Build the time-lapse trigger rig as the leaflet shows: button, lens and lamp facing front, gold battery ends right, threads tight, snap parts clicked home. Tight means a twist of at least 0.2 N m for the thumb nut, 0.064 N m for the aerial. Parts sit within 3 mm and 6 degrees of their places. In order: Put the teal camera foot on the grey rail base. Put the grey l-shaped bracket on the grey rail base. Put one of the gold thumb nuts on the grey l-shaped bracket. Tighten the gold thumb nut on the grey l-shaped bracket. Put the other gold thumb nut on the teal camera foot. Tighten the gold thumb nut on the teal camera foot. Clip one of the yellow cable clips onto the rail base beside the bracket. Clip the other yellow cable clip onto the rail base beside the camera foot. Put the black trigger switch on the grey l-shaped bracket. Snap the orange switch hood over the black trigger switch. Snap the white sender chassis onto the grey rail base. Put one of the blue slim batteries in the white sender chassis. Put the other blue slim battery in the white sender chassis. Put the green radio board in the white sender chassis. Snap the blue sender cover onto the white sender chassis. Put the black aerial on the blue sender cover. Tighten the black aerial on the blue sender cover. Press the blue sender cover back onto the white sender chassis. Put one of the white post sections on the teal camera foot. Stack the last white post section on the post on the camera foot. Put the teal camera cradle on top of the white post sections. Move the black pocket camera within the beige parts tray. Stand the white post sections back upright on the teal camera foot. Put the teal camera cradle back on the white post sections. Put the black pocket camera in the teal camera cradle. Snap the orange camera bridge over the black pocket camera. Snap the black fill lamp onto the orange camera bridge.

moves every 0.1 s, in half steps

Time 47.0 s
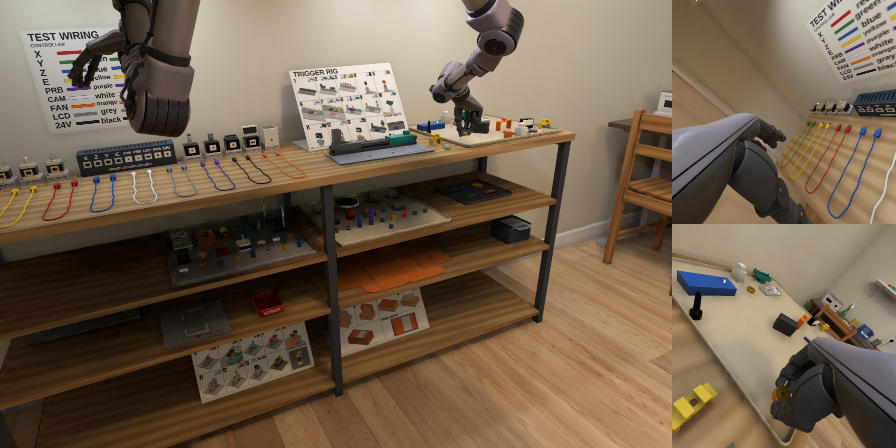C523 R605589640501600500575500567018t515531624i522564625m505564625r488541558l473537554e597509547 L363528524475597496597525493096t515512623i526395624m505394625r484394622l460398603e416532457

R436492459499462502500
R433494459499462502500
R432492465502462501500r500501499l500501499
R433492471502462501500
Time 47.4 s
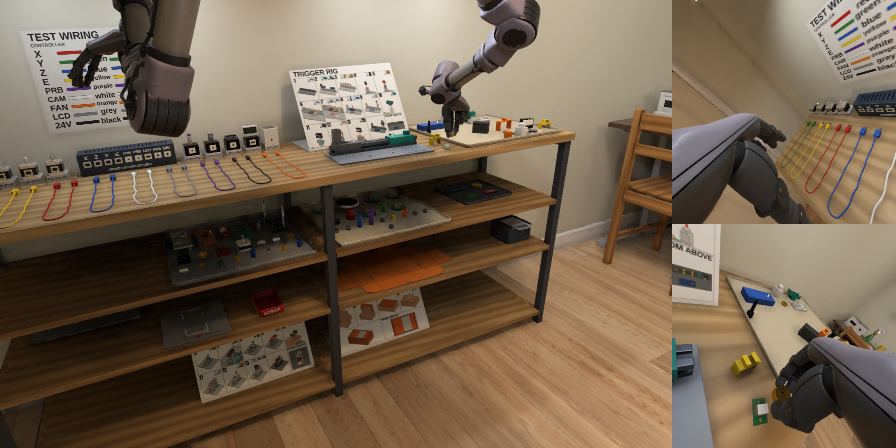C523 R592587631501600500554499584018t515531624i522564625m505564625r488541557l473539552e604505540 L363528524475597496597525493096t515512623i526395624m505394625r484394622l460398603e416532457

R431494474499460502500
R430494479499462502500
R432492484499464502500t503519494r500501499l500501499
R429492488499462502500
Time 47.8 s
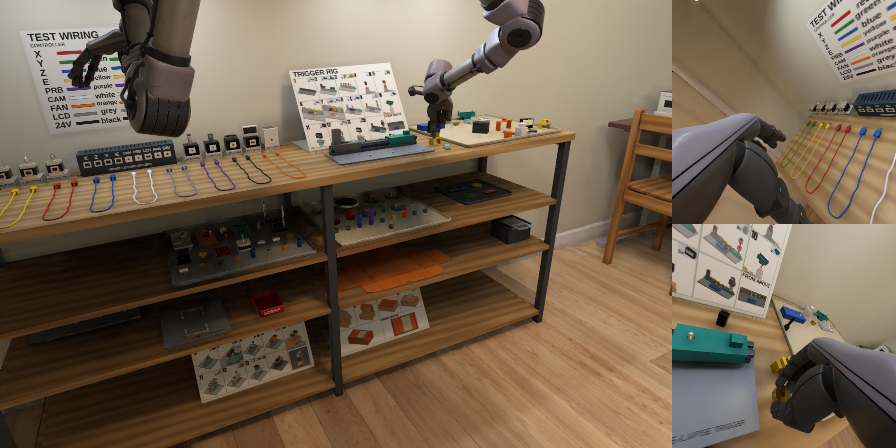C523 R575586626500600500525500597018t515531624i522564625m505564625r488543556l472540551e605505536 L363528524475597496597525493096t515512623i526395624m505394625r484394622l460398603e416532457

R429494492500462500500
R429494495500462500500
R428492497499464502500
R429492499499464502500
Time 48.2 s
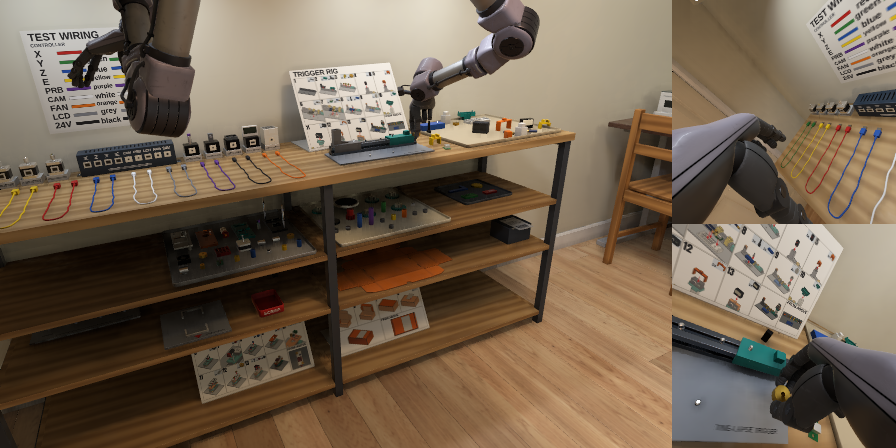C523 R560584625500600500498500600018t516531624i522564625m505564625r488543556l472540551e602510534 L363528524475597496597525493096t515512623i526395624m505394625r484394622l460398603e416532457

R428492501502462501500
R427492498502462501500
R427492498500464500500
R427492498500462500500
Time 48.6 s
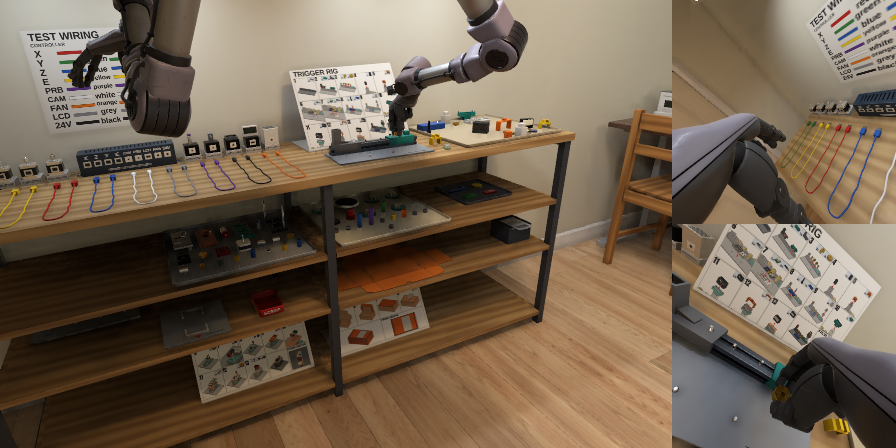C523 R546583625501600500474500596018t516531624i522564625m505564625r488543556l472540551e595516533 L363528524475597496597525493096t515512623i526395624m505394625r484394622l460398603e416532457

R429492499499462502500
R429492499499462502500
R429492499500464500500
R427492498500464500500
